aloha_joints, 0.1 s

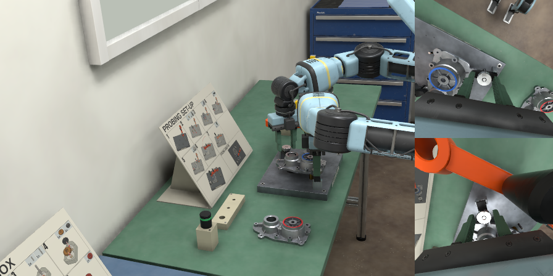R joints 121 17 -107 63 -77 80 97, 623 -138 85, 0 0 -100, -81 -59 0, 40. L joints 122 11 -103 89 -82 79 -90, 491 2 85, 0 0 -100, -24 97 0, 40. Torso joints 428. Base. Camera 181 1522 902, 37 -83 -41, -93 -37 -8
[2.125, 0.197, -1.793, 1.548, -1.438, 1.377, -1.576, 0.36, 2.114, 0.303, -1.870, 1.093, -1.343, 1.395, 1.691, 0.37, 0.428, 0.000, 0.000, 0.000]

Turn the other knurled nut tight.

[2.134, 0.194, -1.809, 1.547, -1.427, 1.364, -1.098, 0.36, 2.109, 0.303, -1.863, 1.091, -1.350, 1.399, 1.212, 0.37, 0.428, 0.000, 0.000, 0.000]
